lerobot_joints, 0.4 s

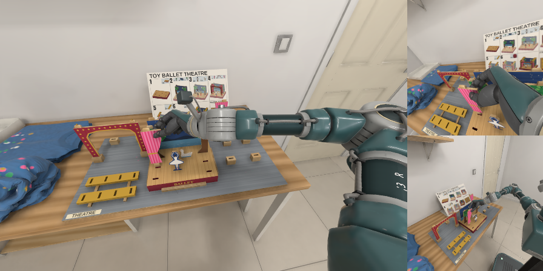R joints 103 57 -99 127 45 -36 123, 521 6 210, 15 81 -56, 99 -12 9, 1, tips 16 39 124, 23 56 125, 7 55 125, -10 43 56, -22 42 51. Torso joints 548. Base. Head -17 40. Camera 134 -28 500, 74 -22 -64, -29 -96 0
{"j1.pos": 103.3, "j2.pos": 56.9, "j3.pos": -98.9, "j4.pos": 127.4, "j5.pos": 44.6, "j6.pos": -36.4, "j7.pos": 123.0, "grip.pos": 1, "thumb_x.pos": 15.9, "thumb_y.pos": 39.0, "thumb_z.pos": 123.9, "index_x.pos": 23.1, "index_y.pos": 55.6, "index_z.pos": 125.5, "middle_x.pos": 6.6, "middle_y.pos": 54.7, "middle_z.pos": 125.4, "ring_x.pos": -10.2, "ring_y.pos": 42.6, "ring_z.pos": 55.6, "little_x.pos": -22.0, "little_y.pos": 42.0, "little_z.pos": 50.7, "t1.pos": 548.0, "forward.pos": 0.0, "left.pos": 0.0, "turn_left.pos": 0.0, "pan.pos": -16.9, "tilt.pos": 39.6}

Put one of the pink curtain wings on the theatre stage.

{"j1.pos": 103.2, "j2.pos": 56.2, "j3.pos": -98.5, "j4.pos": 127.9, "j5.pos": 44.2, "j6.pos": -39.2, "j7.pos": 124.6, "grip.pos": 0, "thumb_x.pos": 14.6, "thumb_y.pos": 52.0, "thumb_z.pos": 119.0, "index_x.pos": 21.9, "index_y.pos": 48.9, "index_z.pos": 123.0, "middle_x.pos": 6.0, "middle_y.pos": 46.9, "middle_z.pos": 121.4, "ring_x.pos": -10.3, "ring_y.pos": 42.9, "ring_z.pos": 55.2, "little_x.pos": -21.4, "little_y.pos": 41.2, "little_z.pos": 51.4, "t1.pos": 548.0, "forward.pos": 0.0, "left.pos": -0.1, "turn_left.pos": 0.0, "pan.pos": -16.9, "tilt.pos": 39.7}
